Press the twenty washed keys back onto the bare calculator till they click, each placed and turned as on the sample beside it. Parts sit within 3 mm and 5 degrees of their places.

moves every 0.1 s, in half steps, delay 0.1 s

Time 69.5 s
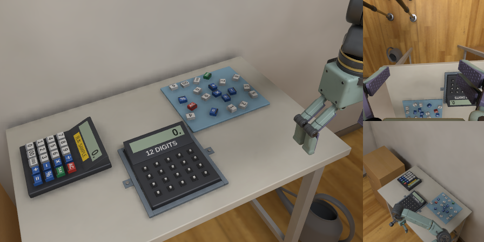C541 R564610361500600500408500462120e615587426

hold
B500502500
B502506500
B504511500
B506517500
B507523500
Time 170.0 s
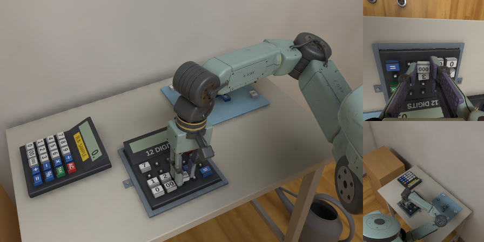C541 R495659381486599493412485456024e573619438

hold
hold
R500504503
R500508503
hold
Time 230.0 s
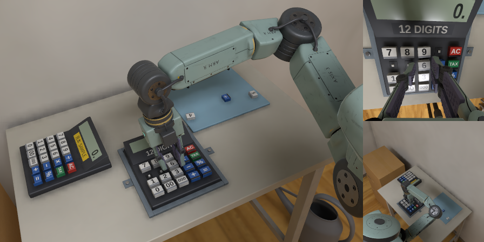C541 R487658393506600503589493544030e565599432

R477506489490500517500
R488510494
R496514498
R499518498
R500522500
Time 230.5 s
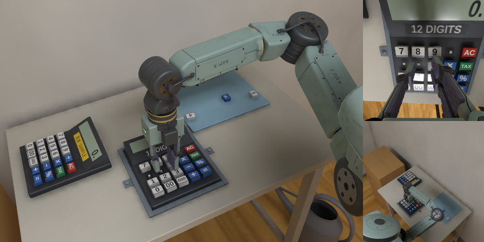C541 R484659391496600498589505545030e566602433

R500528500
R500528500498500501500
hold
hold
R500506500500500497500
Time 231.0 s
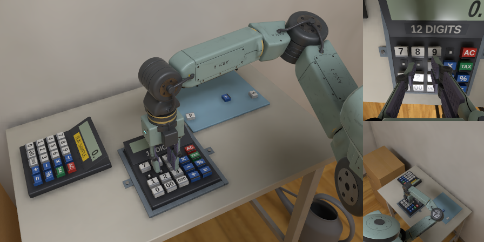C541 R484659391496600499589504545030e566602433

R504486502503502493500
R516474516501512494500
R533468536500524497500
R551482562500538500500
R567494580500548500500e599496511
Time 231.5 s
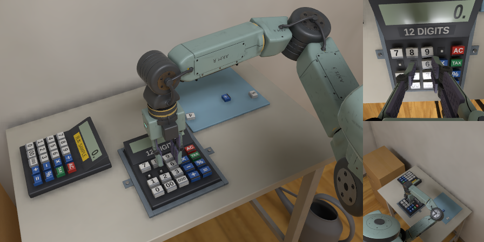C541 R490655398500600500595500530030e573598433

R579500591500556500500e608500507
R584500597500560500500e612498499
R585500599500562500500e609498491
R584500597500562500500
R584500597502560499500
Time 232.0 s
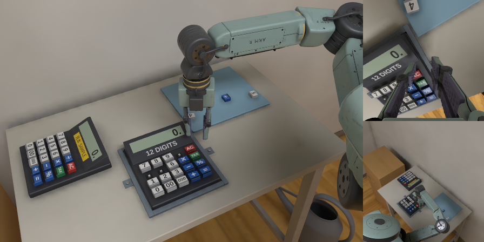C541 R509654420499600500599501483030e601598432

R585500599500560497500
R584500597500560497500
R584500597502562499500
R585500599502562499500e560502474
R583502596500560500500
